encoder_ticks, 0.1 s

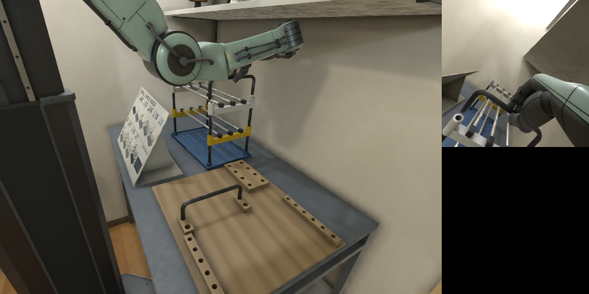R joints -76 35 69 67 -92 -77, 15 639 379, -47 17 -87, -83 25 50, 8, tips 19 42 148, 31 69 150, 9 69 150, -13 52 67. Torso joints 824. Base. Camera 543 -35 524, -58 67 -46, 74 67 5
1189,2452,2829,2810,997,1174,8,19,42,148,31,69,150,9,69,150,-13,52,67,824,0,0,2048

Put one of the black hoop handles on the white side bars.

1187,2475,2792,2802,983,1150,0,21,58,143,29,61,147,7,62,147,-13,52,67,824,0,0,2048
